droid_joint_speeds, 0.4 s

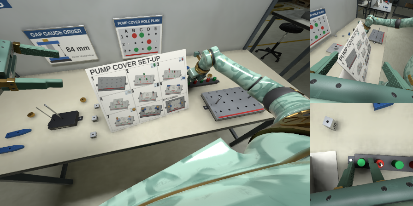R joints 28 58 -22 92 -149 88 -13, 506 -455 900, 34 2 -94, 2 -100 -1, 35. L joints 72 48 -48 106 -84 75 -63, 469 89 1199, 5 -90 -44, -100 -1 -9, 110. Torso joints 361. Base. Camera 124 -33 1389, 53 -26 -80, -44 -90 0

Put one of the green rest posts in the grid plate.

[0.01, -0.05, -0.03, -0.08, -0.01, -0.05, -0.02, 0.69, 0.00, 0.00, 0.00, 0.00, 0.00, 0.00, 0.00, 0.00, 0.000, 0.000, 0.000, 0.000]
